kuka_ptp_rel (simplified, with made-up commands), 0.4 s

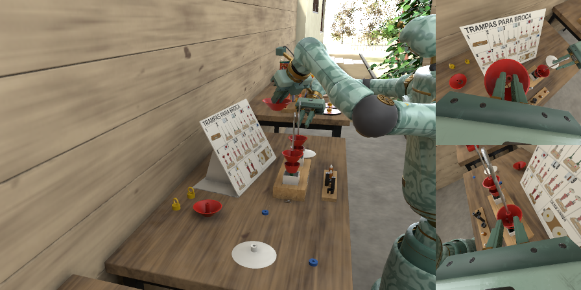R joints 83 60 -68 113 -86 58 -48, 526 -138 949, 21 78 -59, 96 -26 -1, 23. L joints 114 49 -73 105 -111 83 -10, 588 146 1105, 49 -48 -73, -71 -71 -1, 13. Torso joints 215. Base. Camera 411 1286 1344, 30 -90 -33, -95 -31 -2

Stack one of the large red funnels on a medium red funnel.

R: PTP_REL {A1 -0.03, A2 0.08, A3 0.03, A4 0.06, A5 0.05, A6 -0.02, A7 -0.03}
L: PTP_REL {A1 0.17, A2 -0.33, A3 0.10, A4 2.07, A5 -0.88, A6 0.14, A7 2.52}
L: GRIP(9.6)
